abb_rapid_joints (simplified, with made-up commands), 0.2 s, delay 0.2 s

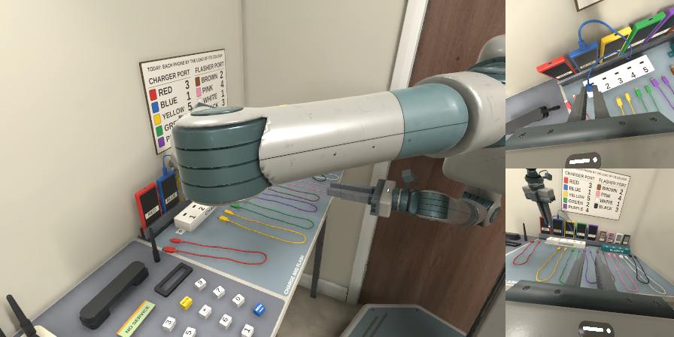R joints -4 5 -77 123 -73 -67 -123, 371 133 113, 96 28 -10, 28 -96 1, 26. L joints 90 71 -101 107 -114 61 49, 642 477 139, 44 5 -89, 8 -100 -2, 15. Torso joints 728. Base. Camera 7 815 569, 64 -61 -46, -69 -72 -1
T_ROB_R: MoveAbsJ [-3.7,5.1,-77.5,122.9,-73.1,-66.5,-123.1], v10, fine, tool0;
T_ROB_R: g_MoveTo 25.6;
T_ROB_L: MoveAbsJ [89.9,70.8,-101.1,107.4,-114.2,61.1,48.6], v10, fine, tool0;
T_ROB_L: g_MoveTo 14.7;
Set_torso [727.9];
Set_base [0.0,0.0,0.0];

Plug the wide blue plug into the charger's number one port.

T_ROB_R: MoveAbsJ [-3.7,5.0,-77.5,122.9,-73.1,-66.6,-123.2], v10, fine, tool0;
T_ROB_L: MoveAbsJ [76.0,67.5,-100.8,113.5,-154.9,61.6,90.0], v300, fine, tool0;
T_ROB_L: g_MoveTo 0.0;
Set_base [0.0,-0.1,0.0];
